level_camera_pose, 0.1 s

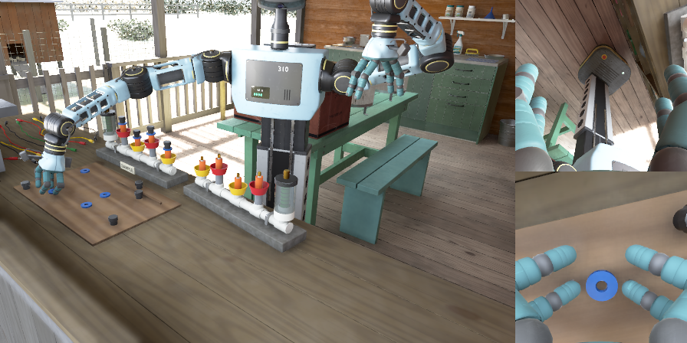R -649 574 1103, -27 94 -21, -62 0 78, 38, tips 19 -27 112, 19 27 111, -19 27 111, -19 -27 111. L 311 210 1018, 0 100 0, -93 0 -38, 112, tips 19 66 131, 19 -66 131, -19 -66 131, -19 66 131. Base. Camera 1465, 1 40 92, 100 -3 0
R338643526473594479438500578038t500500500i500500500m500500500r500500500 L578553505500600500407500462112t500500500i500500500m500500500r500500500 B500500500

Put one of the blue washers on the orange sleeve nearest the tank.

R338644526473594479438500578027t500509498i500491498m500490498r500510498 L578553504500600500407500462112
